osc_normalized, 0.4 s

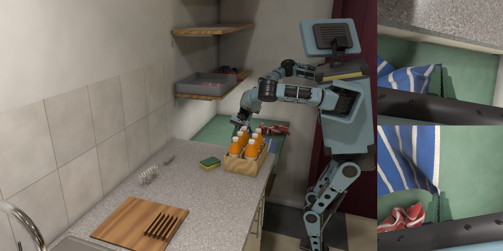R 548 -153 934, 27 -6 -96, 96 3 27, 2. L 551 198 937, 27 34 -90, 96 -8 26, 2. Base. Camera 99 1811 1659, 39 -85 -36, -91 -41 -2

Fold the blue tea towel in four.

[0.280, 0.004, -0.276, -0.003, -0.096, -0.003, 0.92, 0.280, 0.006, -0.272, 0.001, -0.092, -0.030, 1.00, 0.000, 0.000, 0.000]
